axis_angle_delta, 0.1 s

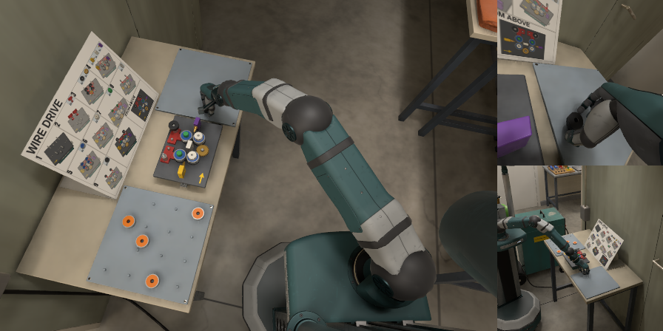R 645 425 880, -6 14 -99, 92 39 0, 26, tips 15 18 124, 15 75 125, 7 44 74. Base. Camera 13 329 1827, 39 -5 -92, -1 -100 5

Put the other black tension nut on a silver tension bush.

position: 0.0 0.0 -0.3; rotation: 0.87 -0.46 0.18 0.2; gripper: 2.6; thumb: 0.0 0.0 0.0; middle: 0.0 0.0 0.0
